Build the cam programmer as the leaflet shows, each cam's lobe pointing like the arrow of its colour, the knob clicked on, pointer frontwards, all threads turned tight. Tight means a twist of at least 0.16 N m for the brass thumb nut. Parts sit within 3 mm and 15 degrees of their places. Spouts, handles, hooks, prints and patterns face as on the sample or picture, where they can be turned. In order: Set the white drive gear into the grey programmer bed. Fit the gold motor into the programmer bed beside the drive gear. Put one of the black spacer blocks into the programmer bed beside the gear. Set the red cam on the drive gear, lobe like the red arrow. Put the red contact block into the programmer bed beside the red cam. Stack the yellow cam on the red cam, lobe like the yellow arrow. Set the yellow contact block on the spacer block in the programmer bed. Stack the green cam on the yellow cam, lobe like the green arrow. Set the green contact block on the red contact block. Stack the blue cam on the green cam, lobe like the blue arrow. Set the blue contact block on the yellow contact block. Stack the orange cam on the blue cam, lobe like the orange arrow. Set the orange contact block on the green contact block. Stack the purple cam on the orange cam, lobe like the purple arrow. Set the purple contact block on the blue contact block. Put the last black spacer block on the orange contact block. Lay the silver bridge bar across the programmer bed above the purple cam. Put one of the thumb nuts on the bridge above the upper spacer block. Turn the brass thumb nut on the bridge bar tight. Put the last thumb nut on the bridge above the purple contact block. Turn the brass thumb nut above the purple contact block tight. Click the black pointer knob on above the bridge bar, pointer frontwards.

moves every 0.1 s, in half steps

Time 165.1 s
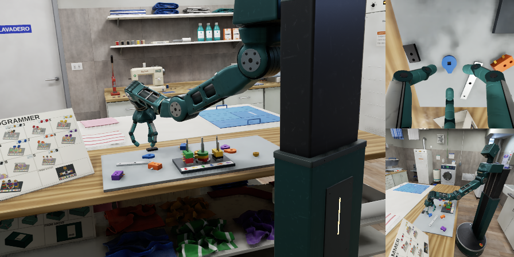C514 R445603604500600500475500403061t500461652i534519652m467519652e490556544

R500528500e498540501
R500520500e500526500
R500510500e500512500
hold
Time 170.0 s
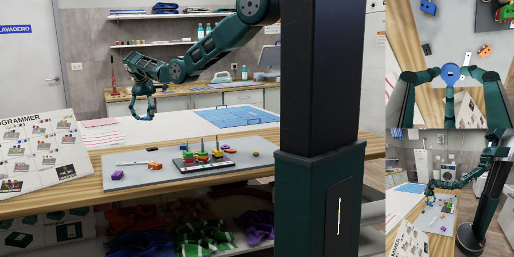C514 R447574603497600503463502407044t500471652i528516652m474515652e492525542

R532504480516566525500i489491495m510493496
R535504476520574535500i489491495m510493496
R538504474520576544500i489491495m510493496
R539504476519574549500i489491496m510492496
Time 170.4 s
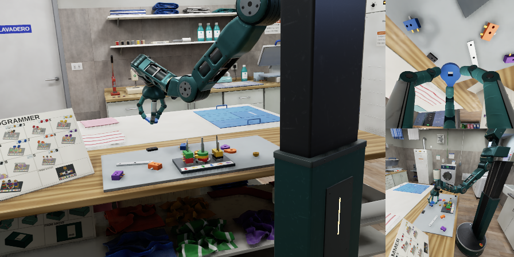C514 R454575599478595524420497440044t500471652i528516652m474515652e500540533

R540506477514572554500t500510497i488490496m511492496
R538506478508570560500i488490495m511492495
R537506477506566563500i488490495m511492496
R537506477501564566500t500509497i489490495m510492496
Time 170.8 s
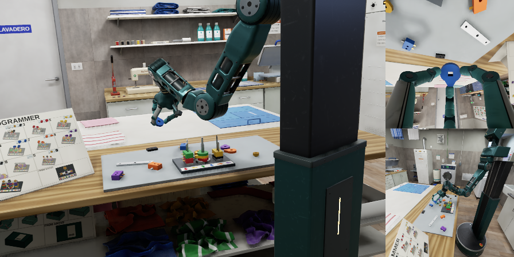C514 R462576594458577548409460485044t500471652i528516652m474515652e514553523

R539506476493562568500i489491496m509493497
R540506477484560569500t500508497i490491496m509493497
R540506477475558567500i490491496m509493497
R540504477467556564500i490491496m509493496
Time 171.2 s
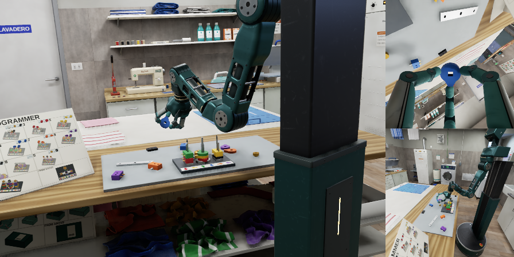C514 R470577589450559563444422529044t500471652i528516652m474515652e528561515

R540504477461556561500i490491496m509493496
R539506476454556558500i490491496m509493496
R539504476450556554500i490491496m509493496
R540502477443558546500t500509497i490490495m509492496
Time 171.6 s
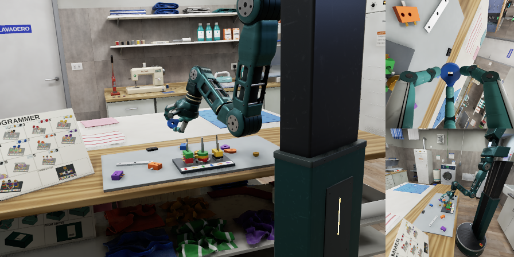C514 R479578584452559565501426568044t500471652i528516652m474515652e537564509

R538504478440560541500i489490495m509492496
R534504479441562533500i489490495m510492496
R534504479440564527500i489490496m510492496
R535502480438566521500i489490496m510492496
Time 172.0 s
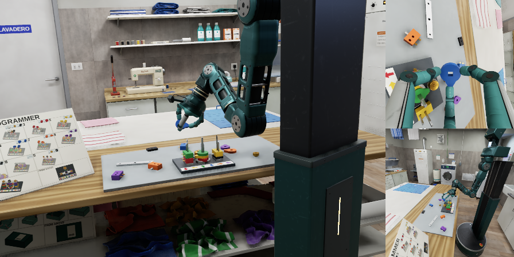C514 R488579579464576554552468579044t500471652i528516652m474515652e540564509

R533502481439568514500i489490495m510492496
R531502482440570508500i489490495m509492496
R532504484444574502500i489490495m509492496
R531504482448576497500i489490495m509492496
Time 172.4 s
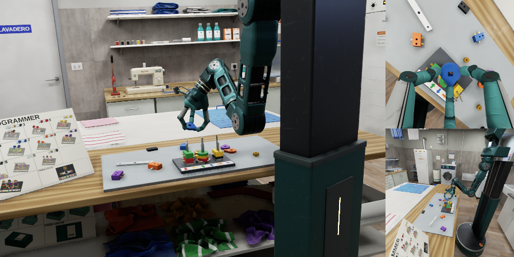C514 R496580574481593530588502547044t500471652i528516652m474515652e540563513

R531504482453576494500i489490495m509492496
R530504483461572492500i489490495m509492496
R524506486470564492500i489490495m509492496
R519508489481548495500i489490495m509492496
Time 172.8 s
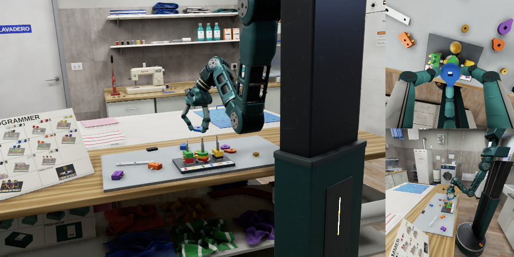C514 R502581570497600507600504493044t500471652i528516652m474515652e540563515

R514510492491532496500i489490495m509492496
R509512495494520497500t500510496i489490495m509492496
R503512496495510496500i489490495m509492496
R500510500i489489495m509492496
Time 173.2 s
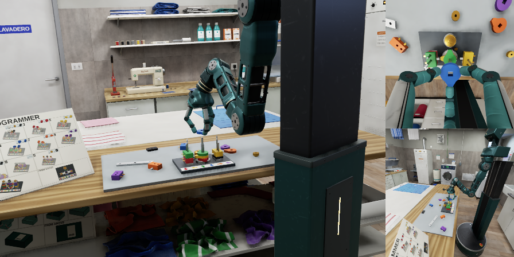C514 R505584569500600501597500476044t500471652i528516652m474515652e540563513

R500506500500500500500i488489495m511491496
Rt500511496i487488494m512490495
Ri487488494m512490495
R500500500i487488494m512490495
Ri487488494m512490495
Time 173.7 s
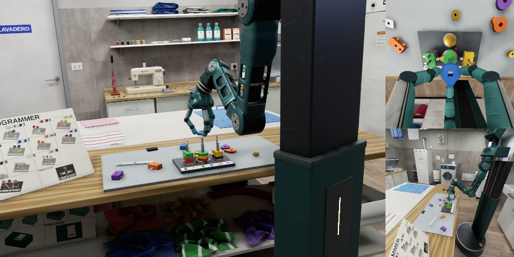C514 R505585569500600501597500476044t500471652i528516652m474515652e540563512

R500502500i487488494m511490495
R500506500498502501500i487488494m511490495
R500512500i487488494m511490495
R500514500i487488494m511490495
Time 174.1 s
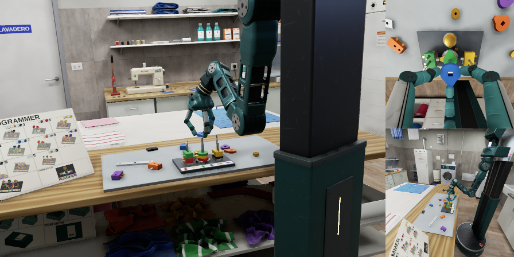C514 R505587569500600500597500475044t500471652i528516652m474515652e540564512

R500516500i487488494m511490495
R500518500i487488494m511490495
R500522500i487488494m511490495
R500522500i487488494m511490495
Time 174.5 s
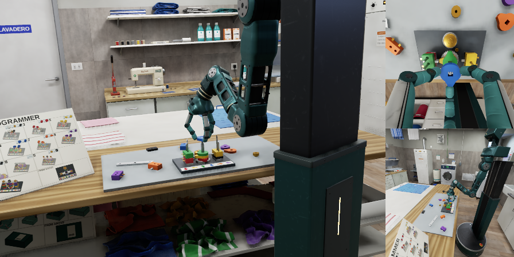C514 R505591569500600500597500475044t500471652i528516652m474515652e541564510

R500522500i487488494m511490495
R500524500i487488494m511490495
R500528500501500502500i487488494m511490495
R500538500i488488494m511490495
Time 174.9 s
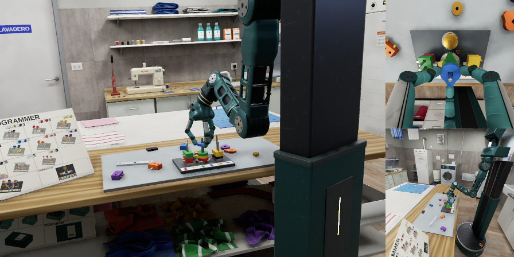C514 R504597569499600500597501475044t500471652i528516652m474515652e542565507

R500542500i488488494m511490495
R500532500i487488494m511490495
R500520500t500512496i487488494m511490495
Ri487487494m511490495
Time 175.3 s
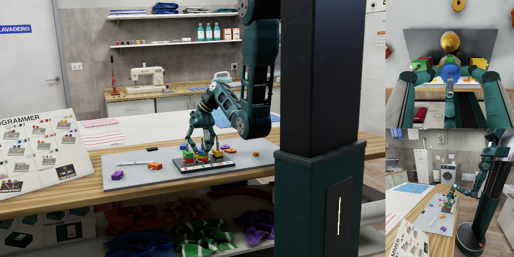C514 R504603569499600500597501475044t500471652i527516652m474515652e543565505

Ri487487494m511490495
Ri488488494m511490495
Ri488488494m511490495
Rt500507498i492492497m507494498
R500502500t500501500i499499500m501499500
Rt500499500i501500500m499500500
R500500500t500499500i501501500m499501500
R500498500t500498500i501501500m498501500
R500490500t500498500i502501500m498501500
R500478500t500493500i505503500m495503500
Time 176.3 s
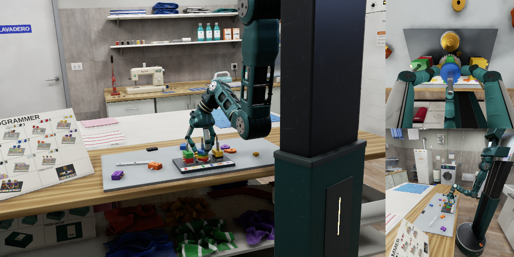C514 R505602569499600500597501475050t500468652i530517652m472516652e543565505

R500460500i504502500
R500444500i502501500m496502500
R497430504
R495426516499498498500t500504500i496498500m503498500
